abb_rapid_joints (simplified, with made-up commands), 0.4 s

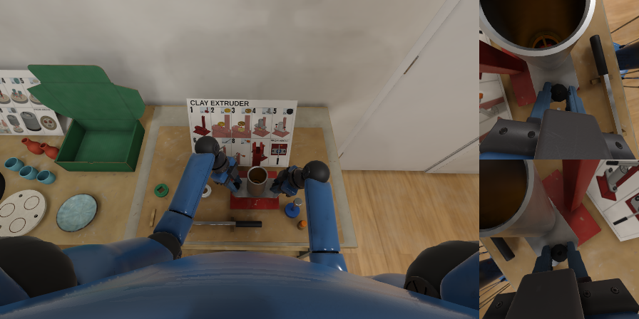R joints 1 -8 103 23 -84 -65, 429 -134 123, 19 38 -91, 90 -43 0, 28. L joints -16 8 86 25 -97 -97, 431 20 123, -18 -38 -91, -91 43 0, 28. Torso joints 833. Base. Camera 95 1 940, 48 0 -88, 1 -100 0
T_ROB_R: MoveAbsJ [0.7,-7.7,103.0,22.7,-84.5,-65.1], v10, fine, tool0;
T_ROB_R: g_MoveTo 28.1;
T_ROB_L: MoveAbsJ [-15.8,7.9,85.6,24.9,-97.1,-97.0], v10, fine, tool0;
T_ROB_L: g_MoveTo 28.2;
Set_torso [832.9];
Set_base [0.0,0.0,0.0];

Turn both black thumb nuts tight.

T_ROB_R: MoveAbsJ [-2.8,-11.7,106.7,17.3,-76.6,-44.6], v60, fine, tool0;
T_ROB_R: g_MoveTo 22.0;
T_ROB_L: MoveAbsJ [-17.0,12.9,78.9,22.9,-102.9,-114.1], v80, fine, tool0;
T_ROB_L: g_MoveTo 22.6;
Set_base [0.0,-0.2,0.0];
